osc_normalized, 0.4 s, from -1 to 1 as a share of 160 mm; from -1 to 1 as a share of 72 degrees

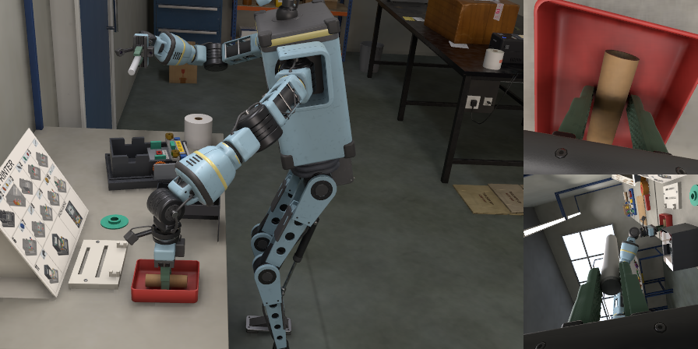R 539 -76 350, 1 100 0, 0 0 -100, 20. L 373 727 23, -1 0 -100, 0 -100 0, 38. Base. Camera 269 2025 959, -8 -90 -44, -100 5 7

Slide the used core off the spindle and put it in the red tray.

[0.000, 0.000, 0.000, 0.000, 0.000, 0.000, 1.00, 0.003, 0.000, 0.012, 0.000, 0.000, 0.000, 0.14, 0.000, 0.000, 0.000]
